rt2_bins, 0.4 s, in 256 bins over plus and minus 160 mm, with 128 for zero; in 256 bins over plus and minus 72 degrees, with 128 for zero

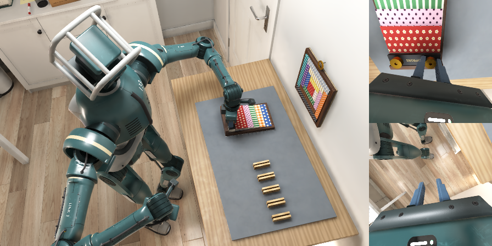R 302 -286 220, -23 18 -96, 97 10 -22, 30. L 417 234 76, -1 0 -100, 19 -98 0, 25. Base. Camera 597 -540 1237, -27 50 -82, 94 33 -11

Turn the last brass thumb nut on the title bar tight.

0 128 128 128 128 128 128 186 128 128 128 127 128 40 215 128 128 128
